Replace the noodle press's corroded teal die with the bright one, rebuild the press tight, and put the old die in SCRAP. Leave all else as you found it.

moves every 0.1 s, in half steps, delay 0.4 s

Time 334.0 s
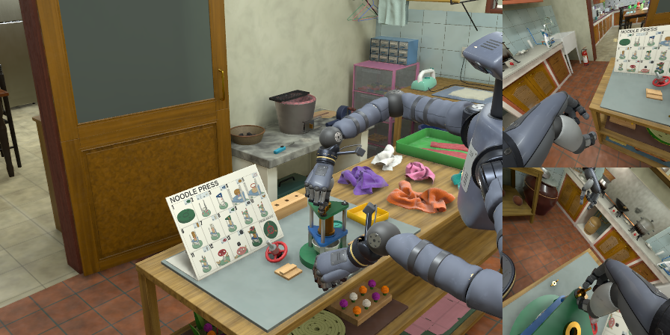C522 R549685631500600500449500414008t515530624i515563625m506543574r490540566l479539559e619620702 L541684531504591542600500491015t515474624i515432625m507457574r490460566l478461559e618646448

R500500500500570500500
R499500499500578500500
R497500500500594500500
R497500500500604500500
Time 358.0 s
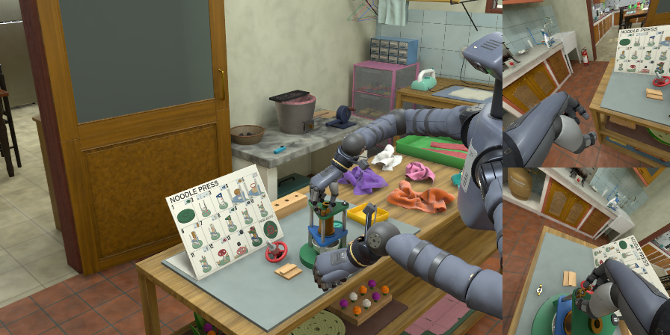C522 R549686631501600501407501463013t520527624i515566625m506544574r490540566l479539560e623637703 L541684530504591542600500491015t515474624i515432625m507457574r490460566l478461559e618646448

R504524441500578500500t493500500
R505538442500586500500
R505548448500590500500t498500500e419538403
R506564455501590501500e430544397
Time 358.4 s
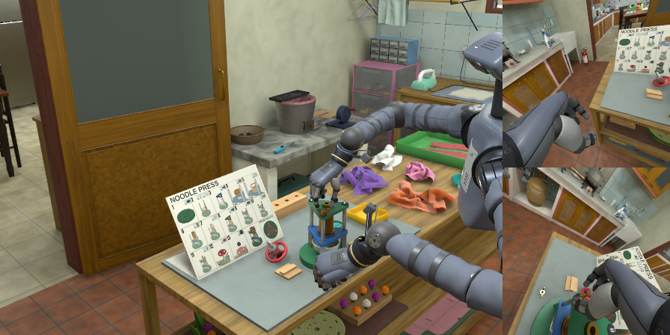C522 R550681627500600500407500463016t522525624i515568625m506544574r490540566l479539560e619633702 L541684530504591542600500491015t515474624i515432625m507457574r490460566l478461559e618646448

R507580462503586500500e450564395
R506596476501568499500e477570416
R505602493500544500500e500562449
R505598509500522500500e515550478
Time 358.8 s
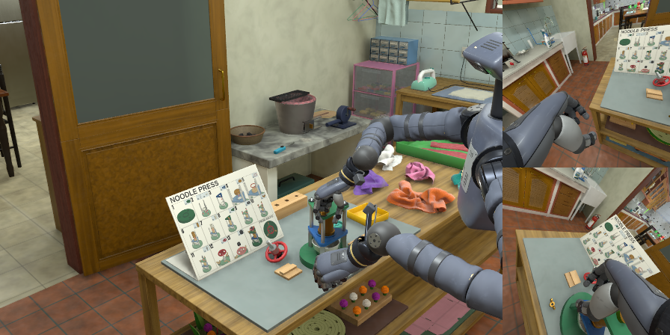C522 R550689614501600499403501525016t515525624i515568625m506544574r490540566l479539560e603642685 L541684530504591542600500491015t515474624i515432625m507457574r490460566l478461559e618646448

R503584516e519536494
R503568516e515526502
R502554514e513520502
R499538508
